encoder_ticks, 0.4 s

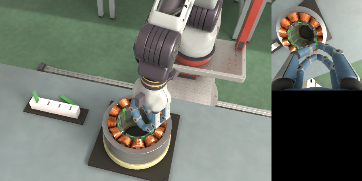R joints 11 14 106 0 55 -70, 793 -94 199, 9 -1 -100, 51 86 4, 0, tips 18 -6 146, 18 7 146, -18 4 145, -18 -5 145. Torso joints 380. Base. Camera 1202 -41 856, -60 -13 -79, -23 97 1
2170,2205,3257,2051,2670,1249,0,18,-6,146,18,7,146,-18,4,145,-18,-5,145,380,0,0,2048

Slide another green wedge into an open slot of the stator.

2170,2210,3264,2051,2657,1249,0,18,23,127,18,-33,116,-18,-33,116,-18,32,117,380,0,0,2048
